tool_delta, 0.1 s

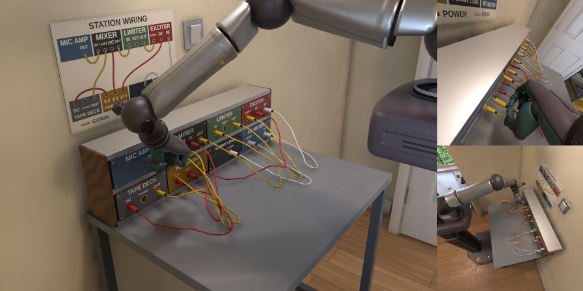R -151 467 900, -19 97 15, 63 1 77, 0, tips 17 38 106, 19 52 108, 7 45 63, -10 43 56, -22 41 51. Base. Camera 594, -1 41 91, 100 3 0

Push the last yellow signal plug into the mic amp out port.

R503500500500500500500t503521486i504482486m500500500r500500500l501500501 B500500500
